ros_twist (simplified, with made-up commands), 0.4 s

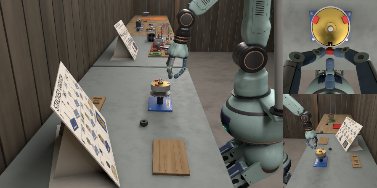R 292 5 150, 17 0 -99, -48 -87 -9, 16, tips 0 -17 147, 14 9 146, -12 7 146. Base. Camera 372 1157 512, 5 -93 -37, -100 -5 0

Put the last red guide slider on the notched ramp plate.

twist: {linear: {x: 0.007, y: -0.003, z: -0.013}, angular: {x: 0.04, y: 0.01, z: 0.04}}
gripper: {position: 0.000}
thumb: {thumb_x: 0.000, thumb_y: 0.006, thumb_z: -0.005}
index: {index_x: -0.004, index_y: -0.005, index_z: -0.003}
middle: {middle_x: 0.005, middle_y: -0.005, middle_z: -0.005}
cmd_vel: {linear: {x: 0.000, y: 0.000}, angular: {z: 0.000}}
